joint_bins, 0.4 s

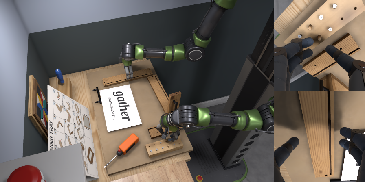R joints 18 9 85 -38 -81 -106, 499 -428 920, 0 0 -100, 0 100 0, 73, tips 0 -46 145, 12 44 147, -12 44 146. L joints -17 -10 110 19 -65 149, 434 77 949, 0 0 -100, 70 -71 0, 22, tips 0 20 146, 12 -19 146, -12 -19 146. Torso joints 784. Base. Camera 709 565 1951, -17 -62 -77, -96 29 -3

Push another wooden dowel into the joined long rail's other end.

128 128 128 128 128 128 148 128 128 128 128 128 128 128 128 128 129 128 128 129 128 127 45 128 128 128 128 128 128 128 128 128 128 128 128 128
